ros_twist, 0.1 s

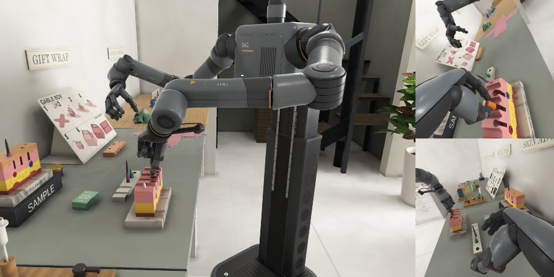R 502 -321 223, -28 66 -70, 92 39 0, 61, tips 17 8 124, 27 85 125, 6 85 125, -16 86 121. L 590 60 140, 14 -12 -98, 16 98 -9, 2, tips 16 -33 124, 25 -60 124, 6 -45 64, -14 -43 56. Base. Camera 924 773 471, -57 -77 -30, -80 59 1

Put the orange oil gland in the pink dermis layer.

right_twist: {linear: {x: 0.000, y: 0.000, z: 0.000}, angular: {x: 0.00, y: 0.00, z: 0.00}}
right_gripper: {position: 0.061}
right_thumb: {thumb_x: 0.000, thumb_y: 0.000, thumb_z: 0.000}
right_index: {index_x: 0.000, index_y: 0.000, index_z: 0.000}
right_middle: {middle_x: 0.000, middle_y: 0.000, middle_z: 0.000}
right_ring: {ring_x: 0.000, ring_y: 0.000, ring_z: 0.000}
left_twist: {linear: {x: 0.010, y: 0.001, z: -0.044}, angular: {x: 0.00, y: 0.00, z: 0.00}}
left_gripper: {position: 0.000}
left_thumb: {thumb_x: 0.000, thumb_y: 0.000, thumb_z: 0.000}
left_index: {index_x: 0.000, index_y: 0.000, index_z: 0.000}
left_middle: {middle_x: 0.000, middle_y: 0.000, middle_z: 0.000}
left_ring: {ring_x: 0.000, ring_y: 0.000, ring_z: 0.000}
cmd_vel: {linear: {x: 0.000, y: 0.000}, angular: {z: 0.00}}
